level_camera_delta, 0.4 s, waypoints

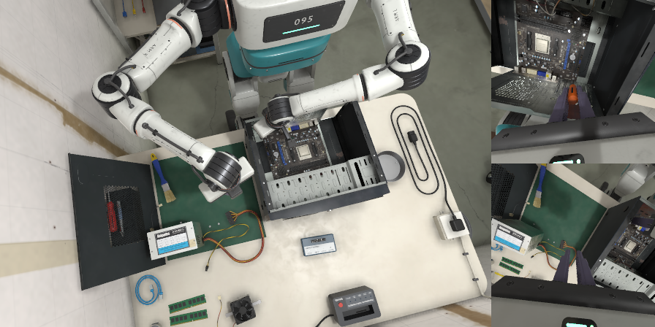R -51 819 115, 0 100 0, 83 0 56, 16. L 74 948 340, -4 99 15, -82 5 -57, 20. Base. Camera 1802, -1 97 22, 100 1 0

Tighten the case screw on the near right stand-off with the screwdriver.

R500499500500500500500 L500500500501496499480 B500500500
